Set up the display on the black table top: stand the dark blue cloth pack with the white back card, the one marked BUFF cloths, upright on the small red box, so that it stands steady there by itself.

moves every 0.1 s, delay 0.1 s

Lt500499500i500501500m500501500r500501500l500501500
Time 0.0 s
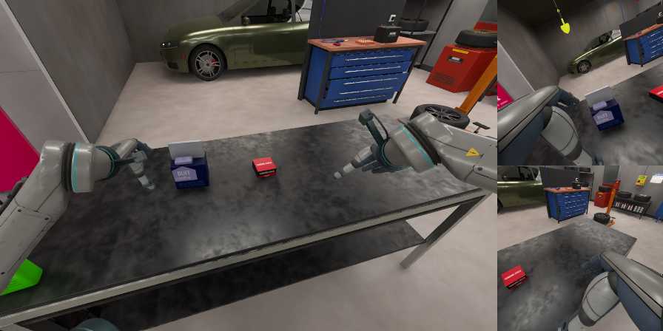C540 R567588348459585532576513564093t515490622i521603619m504605623r487605619l472601598e604536237 L436590350520592534531527409093t515510622i521397619m504395623r487394619l472398598e386602257

L499500503t500488500i500511503m500512500r500512500l500508504
L498499509499500499500r500512500
L496499520498502498500t500489500i500508502m500511500r500511500
L494499532498503496500t500488500i500509502m500511500r500510500l500505502
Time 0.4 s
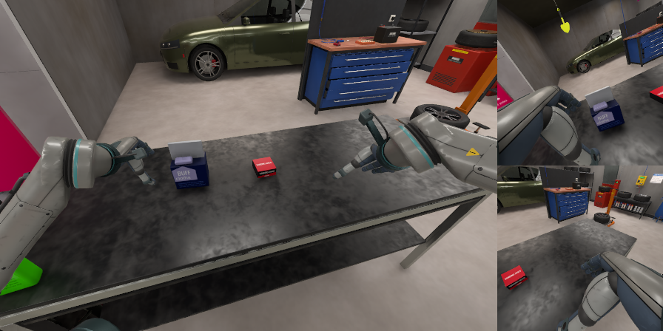C540 R567588348459585532576513564093t515490622i521603619m504605623r487605619l472601598e604536237 L435589352521592533531526409079t515500622i521406622m504406623r487405620l472405602e386601258

L492499541497504494500t500489500i500519501m500512500r500511500l501506502
L491498546495505493500t500491500i500517501m500512500r500510500
L491499549494505492500t500494500i500510500m500512500r500510500l500504502
L491500551494506491500t500495500i500502500m500505500r500510500l500504502
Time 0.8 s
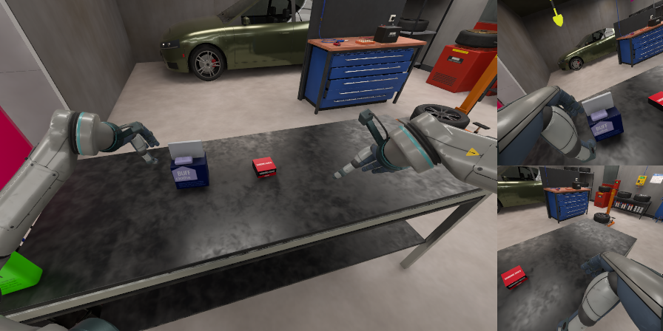C540 R567588348459585532576513564093t515490622i521603619m504605623r487605619l472601598e604536237 L433589367529592526528518406054t515489622i521422623m504418623r488416620l472411604e386594267

L493502551495506491500t500495500i500502500m500505500r500505500l500505502
L494504551495506491500t500494500r500504500l500509502
L496508549495505492500t500499499i500505499m500503499l500510502
L499511546496504493500t501483496i499512498m500507498
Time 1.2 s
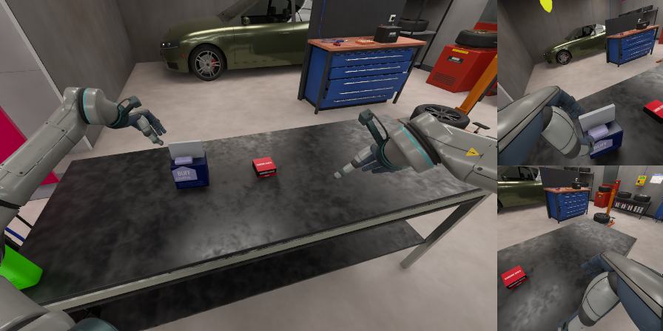C541 R567588348459585532576513564093t515490622i521603619m504605623r487605619l472601598e604536237 L430591391544589513519504402041t515482622i521426623m504426623r488425620l472419607e388579280

L503514540498503495500t500499500i500499500m500501500
L506517529t500496499i500500501m500501500l500501500
L507517517500500499500t499505502i500494501m500497501
L506512508
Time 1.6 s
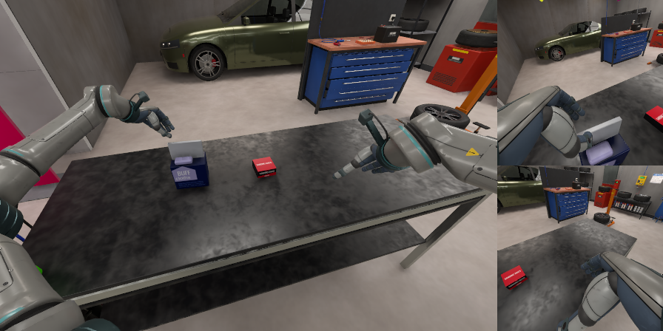C541 R567588348459585532576513564093t515490622i521603619m504605623r487605619l472601598e604536237 L431597406550587508516500401032t515476621i521429623m504428622r488426620l472425607e396566292

L503507503
Lt500501500
hold
hold
